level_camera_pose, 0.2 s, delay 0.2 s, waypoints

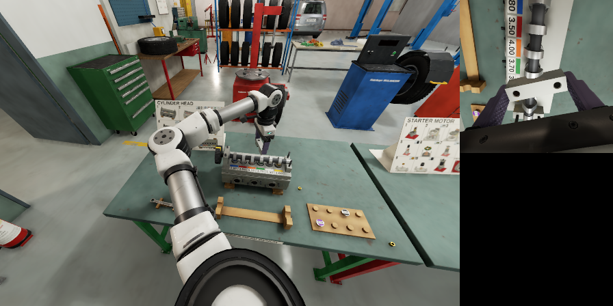R 137 444 513, 1 100 1, -19 -1 98, 80. Base. Camera 1475, 0 69 72, 100 0 0
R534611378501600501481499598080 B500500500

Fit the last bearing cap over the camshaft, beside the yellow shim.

R559612374501600500506499600070
